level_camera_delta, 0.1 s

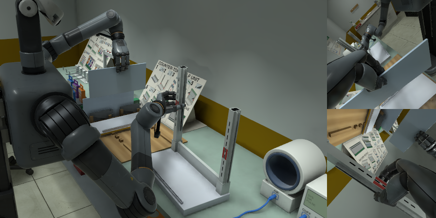R 91 510 1208, 87 5 50, -50 3 87, 32, tips 16 23 123, 26 72 124, 6 72 125, -15 72 121. L -189 448 1447, 0 100 -1, -43 1 90, 0, tips 17 -38 123, 24 -53 125, 6 -53 124, -13 -51 121. Base. Camera 764, 2 41 91, 100 -5 0

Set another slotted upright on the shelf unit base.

R499505500500500500485t504535487i498480494m500489497r500494499 L499499500t505469485i498523488m500505497r500504498
